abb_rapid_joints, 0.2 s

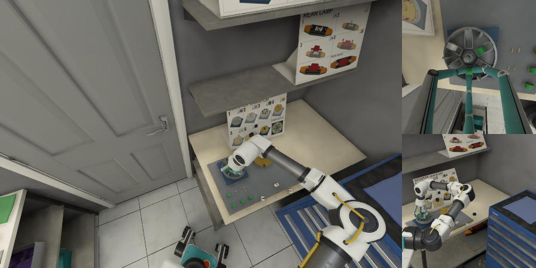R joints 120 29 -107 97 -76 70 52, 564 15 78, 14 15 -98, -96 -23 -17, 12, tips 0 -12 199, 12 7 199, -9 6 199. Torso joints 227. Base. Camera 185 22 919, 53 23 -82, 39 -92 0
MoveAbsJ [120.3,28.5,-107.1,97.2,-76.3,70.4,51.5], vmax, fine, tool0;
g_MoveTo 12.0;
Set_thumb [0.0,-12.4,198.9];
Set_index [12.1,7.0,199.1];
Set_middle [-9.2,5.6,198.5];
Set_torso [227.2];
Set_base [0.0,0.0,0.0];

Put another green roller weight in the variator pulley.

MoveAbsJ [119.8,24.8,-107.7,91.9,-73.4,74.9,49.2], vmax, fine, tool0;
g_MoveTo 0.5;
Set_thumb [0.0,-2.0,195.3];
Set_index [-1.2,-3.4,193.2];
Set_middle [2.4,-0.4,193.7];
